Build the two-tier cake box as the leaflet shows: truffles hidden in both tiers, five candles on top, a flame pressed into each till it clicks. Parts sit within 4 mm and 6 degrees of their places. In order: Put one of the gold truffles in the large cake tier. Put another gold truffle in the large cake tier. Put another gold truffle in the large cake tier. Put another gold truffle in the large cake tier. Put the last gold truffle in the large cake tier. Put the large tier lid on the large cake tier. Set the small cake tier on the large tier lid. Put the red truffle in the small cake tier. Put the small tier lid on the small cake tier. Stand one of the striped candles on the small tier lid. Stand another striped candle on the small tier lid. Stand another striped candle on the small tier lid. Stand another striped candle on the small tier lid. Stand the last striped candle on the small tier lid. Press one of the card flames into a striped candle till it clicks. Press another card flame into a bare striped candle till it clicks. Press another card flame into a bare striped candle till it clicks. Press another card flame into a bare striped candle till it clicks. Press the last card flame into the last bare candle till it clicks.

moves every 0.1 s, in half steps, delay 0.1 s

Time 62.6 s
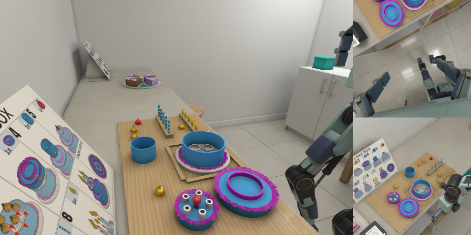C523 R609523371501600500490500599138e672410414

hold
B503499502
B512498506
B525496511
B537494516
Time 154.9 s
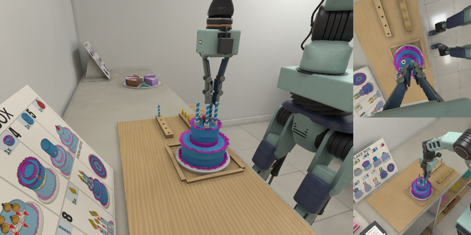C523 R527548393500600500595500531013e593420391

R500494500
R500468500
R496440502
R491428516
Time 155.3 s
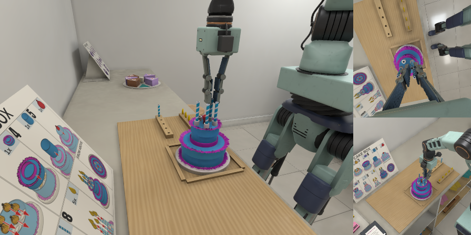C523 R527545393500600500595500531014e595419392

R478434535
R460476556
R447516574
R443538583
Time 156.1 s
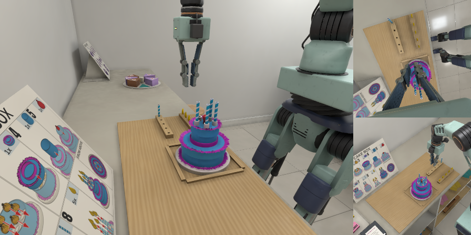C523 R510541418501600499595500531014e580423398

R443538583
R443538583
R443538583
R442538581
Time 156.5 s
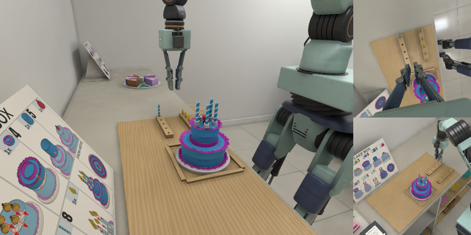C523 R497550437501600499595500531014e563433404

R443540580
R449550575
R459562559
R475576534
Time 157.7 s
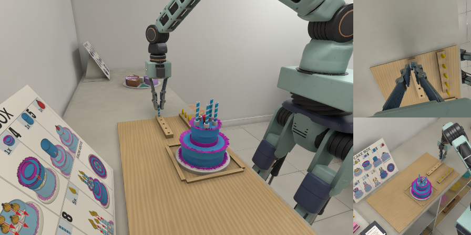C523 R482578459500600500595500531014e541457419

R500500500500500500493
hold
hold
hold
hold
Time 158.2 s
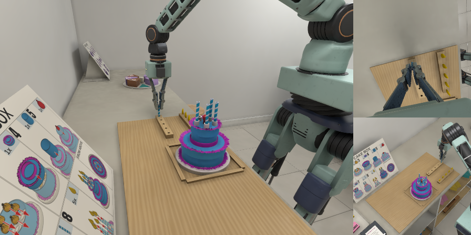C523 R482578459500600500595500531007e542457419

R500500500500502500497
R502486499e502496492
R501458497
R504432491
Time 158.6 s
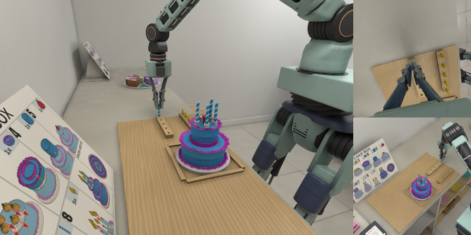C523 R482576459500600500595500530007e542456418

R513418477
R525422454
R537436437
R543452424
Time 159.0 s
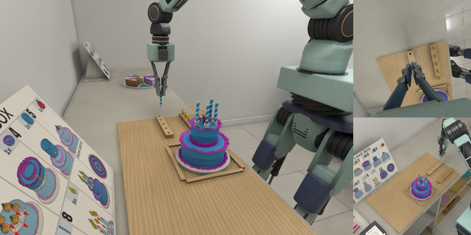C523 R486559452499600500595501530007e549445414

R546460421
R547464418
R548466417e558462455
R547466418
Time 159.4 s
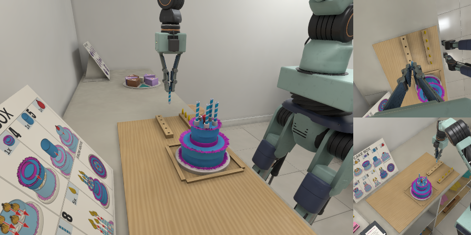C523 R496550434499600500595501530007e562434404

R546464416
R545464419
R547464418
R547466418
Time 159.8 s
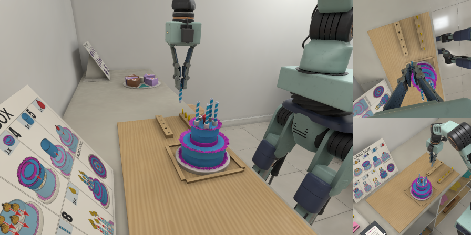C523 R506542416499600500595501530007e576426396

R547466418
R546480421
R541504428
R528524446
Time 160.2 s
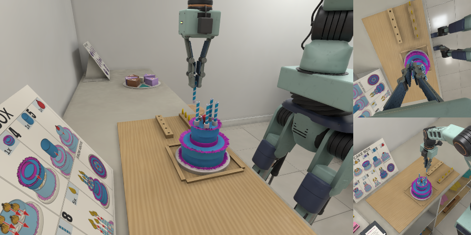C523 R517538397499600500595501530007e591420392

R515536474
R505530493
R500514500
hold
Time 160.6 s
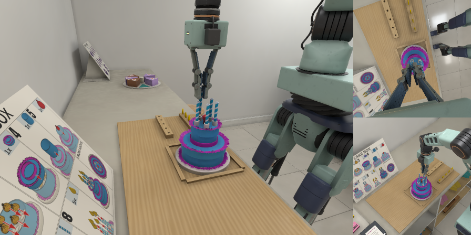C523 R519543393500600500595500530007e590421390

R500500500
hold
R500502500
R500506500497500499500
R499508498
R499510498497500499500
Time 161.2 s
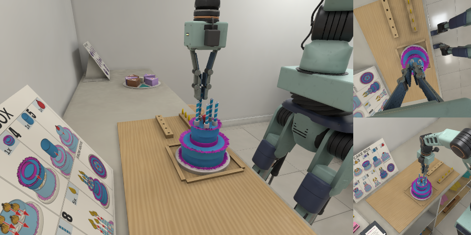C523 R519544393500600499595500530007e589422390

R500512500
R501512502
R500510500
R500510500
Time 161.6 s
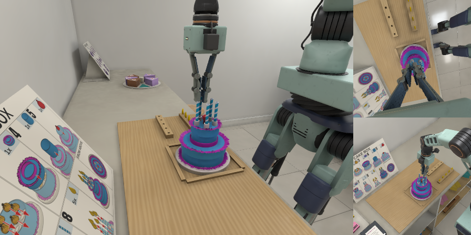C523 R519546393501600498595500530007e587422390

R500508500
hold
hold
hold
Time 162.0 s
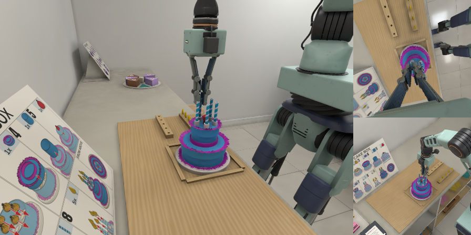C523 R519548393500600498595500530007e587423390

hold
hold
R500500500500500500507
hold
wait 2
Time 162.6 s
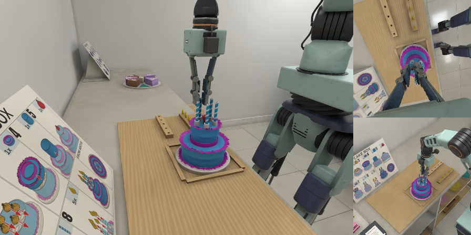C523 R519548393500600498595500530014e587423390

R500486500
R500460500e523488506
R499432503
R502416508
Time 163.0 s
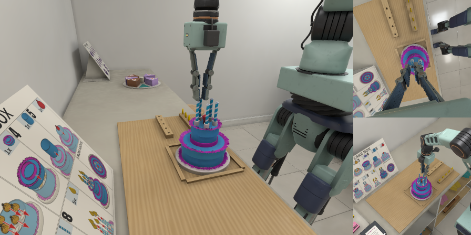C523 R519542393500600498595500530014e589421390

R503448526
R501514549
R500564564502500499500
R501578565
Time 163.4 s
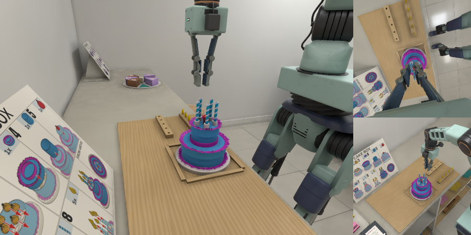C523 R519537401500600498595500530014e593418395

R505576563
R504578566
R503576564
R503576564503500501500
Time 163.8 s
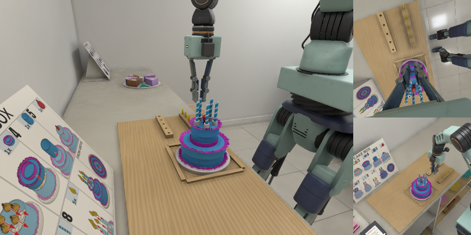C523 R520554415501600498595500530014e581423396

R504580562
R503582555
R501578540
R501574520
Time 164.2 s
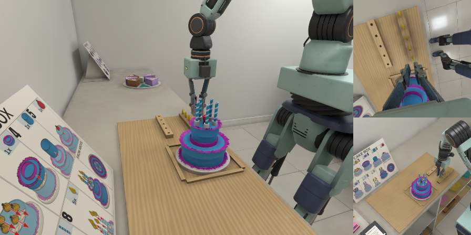C523 R521574428501600499595500530014e564433402

R501564506e456538508
R500550500e468530504
R500530500e482518505
hold
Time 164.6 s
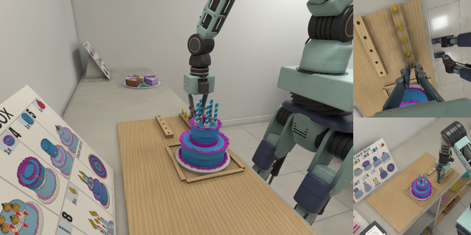C523 R521585429501600500595499530014e557439403

hold
hold
R499500498
R499500498500500500486
hold
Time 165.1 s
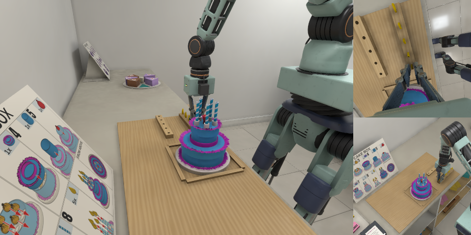C523 R521585429500600500595500530014e557439404

hold
hold
hold
hold
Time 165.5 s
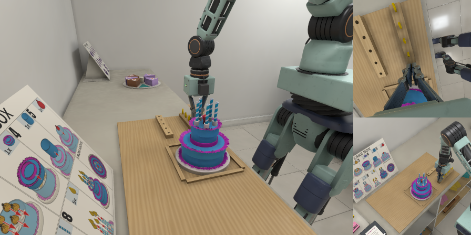C523 R521585429500600500595500530003e557439403

R500486500
R500458500
R502430499
R503410494
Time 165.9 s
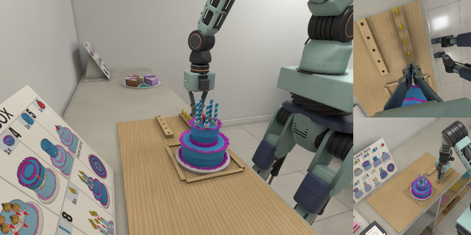C523 R521579429500600500595500530003e559437403

R503404485
R506404474
R509410459
R512420446
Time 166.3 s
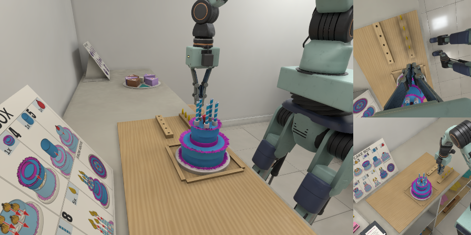C523 R522559425500600499595501530003e574425400

R513428432
R515438422
R515448415
R517456409
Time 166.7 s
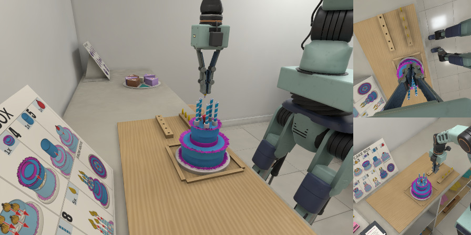C523 R525544409500600500595500530003e590418398

R517466409
R516474416e533498482
R514486429e521502480
R510506451
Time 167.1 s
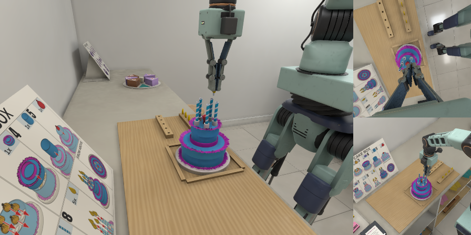C523 R529536389500600500595500530003e600416394

R504512473
R501508490
hold
hold
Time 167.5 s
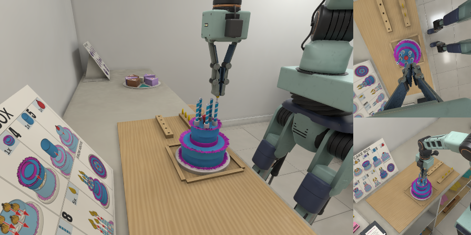C523 R529538385501600500595500530003e600417392

R500500500
hold
R500502500
R500506500
R500510500
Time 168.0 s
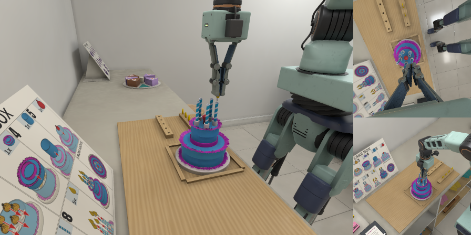C523 R529538386500600500595500530003e600417392

R500510500
R500510500
R497512499
R496512500
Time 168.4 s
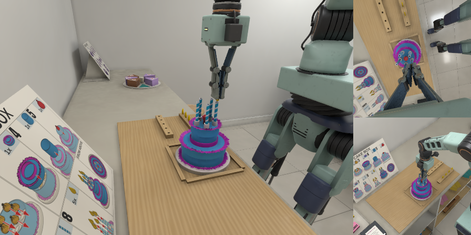C523 R529541386500600500595500530003e598418391

R496508502
hold
hold
hold
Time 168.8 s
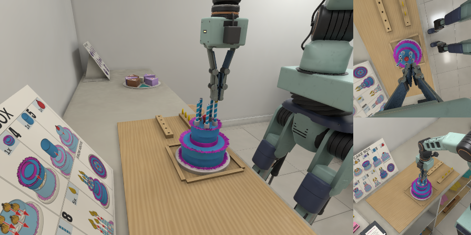C523 R529542386500600499595500530003e598418390

R500500500
hold
hold
hold
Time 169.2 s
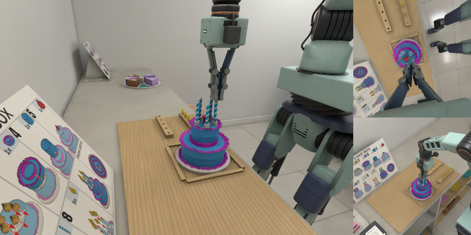C523 R529542386500600499595500530003e598418390

R500500500
hold
hold
hold
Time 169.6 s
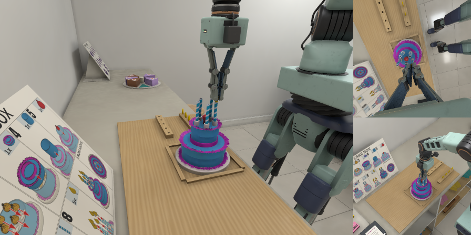C523 R529541386500600500595500530003e598418390

R500500500500500500510
R500500500500500500508
hold
hold
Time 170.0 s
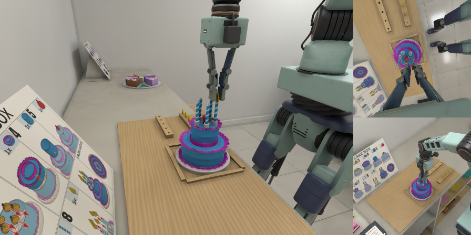C523 R529541386500600499595500530014e598418390

R500498500
R500474500
R500446500
R499422507
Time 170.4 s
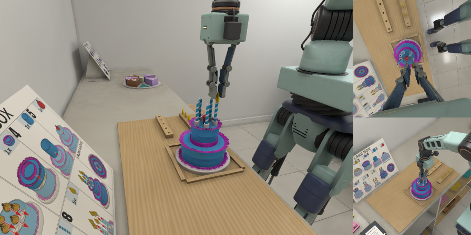C523 R529538386500600499595500530014e599417391

R498418517
R491466541
R486532567
R483568577
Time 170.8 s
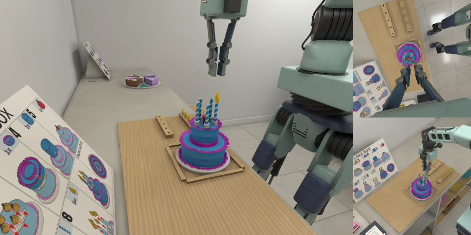C523 R528527392500600499595500530014e604413400

R482574580
R485574581
R483572577
R483572577
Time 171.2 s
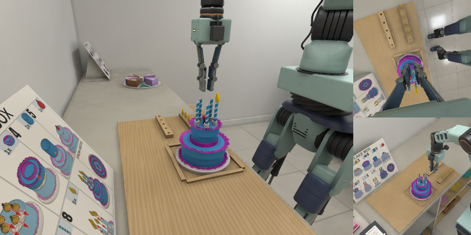C523 R524543409501600499595499530014e592417397

R484572579
R484572579
R484574579
R483576575e423546526
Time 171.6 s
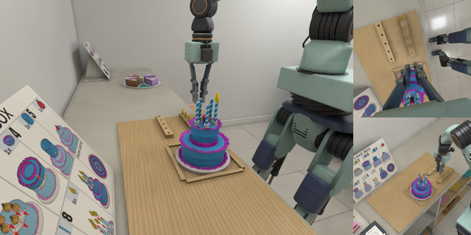C523 R520561429501600499595499530014e572427401

R485578565
R491582543
R495580521
R497564504
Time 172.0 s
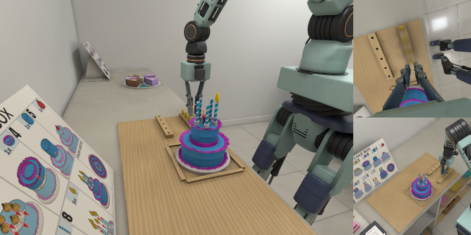C523 R518579439501600499595499530014e557437407

R500546500
R502524499
hold
hold
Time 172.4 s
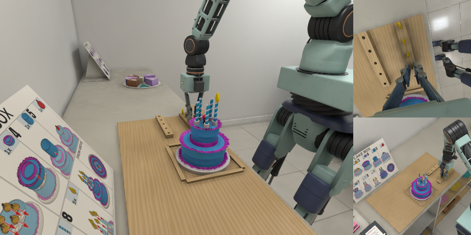C523 R518585439500600500595500530014e553441409

hold
R500500500500500500486
hold
hold
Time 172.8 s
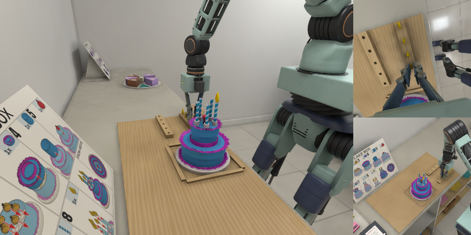C523 R518585439500600500595500530008e554441409

hold
R500496500
R499470498
R502440495
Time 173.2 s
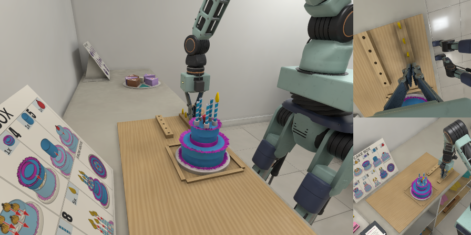C523 R518584439500600500595500530003e554441409

R507418476
R510412451
R514412433
R517418425
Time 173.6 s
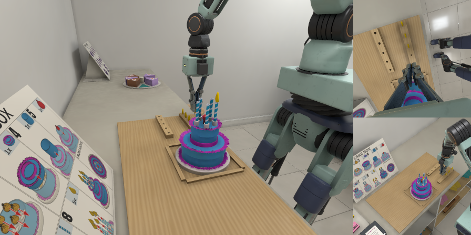C523 R520564429500600499595501530003e570428402

R517422425
R515420422499498498500
R516420423
R516420423e575470491
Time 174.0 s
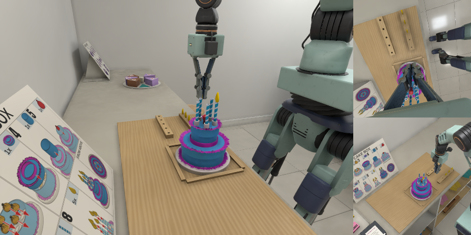C523 R523549415500600499595500531003e583421398

R517418423
R516426423
R512456434
R511494444
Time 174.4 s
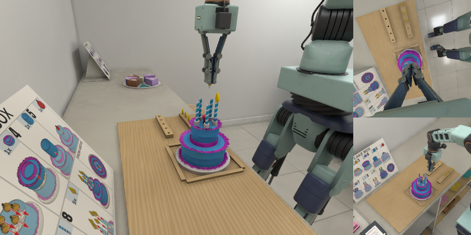C523 R526533399500600499595500531003e598415398

R506524465
R502538487
R499528498
R498510501
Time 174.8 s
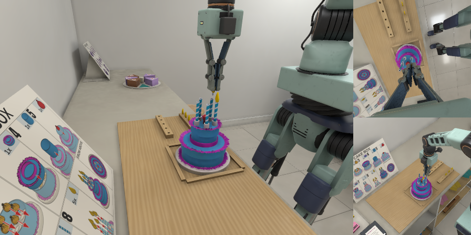C523 R527538393501600499595499531003e598416394

hold
hold
R500502500
R500504500
R500508500
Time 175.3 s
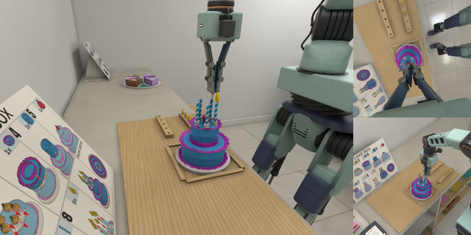C523 R527539393501600499595500531003e598417394

R500510500
R498510501
R497510499
R496510497
